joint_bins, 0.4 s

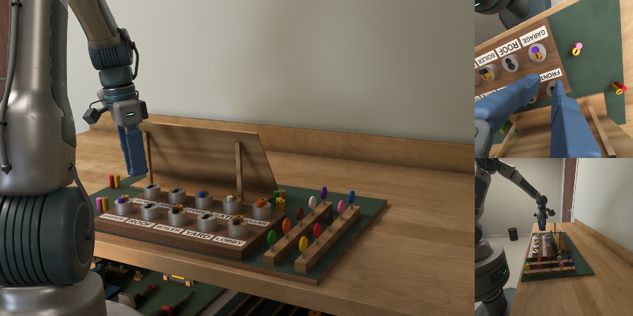R joints -48 20 107 -7 54 70, 383 352 105, 7 -8 -99, 30 95 -5, 25. Torso joints 114. Camera -228 -723 498, 61 74 -30, 76 -65 -5

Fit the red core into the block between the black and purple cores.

108 163 72 120 152 204 70 128
